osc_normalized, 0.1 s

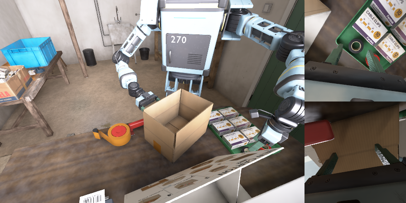R 461 -81 91, 48 85 -21, -87 49 1, 100. L 549 365 89, -9 -19 -98, -90 43 0, 64. Base. Camera 1029 84 586, -76 -26 -59, -31 95 -2

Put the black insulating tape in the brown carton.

[0.000, 0.000, 0.000, 0.000, 0.000, 0.000, -0.82, -0.005, 0.016, -0.043, 0.000, 0.000, 0.000, -0.16, 0.000, 0.000, 0.000]
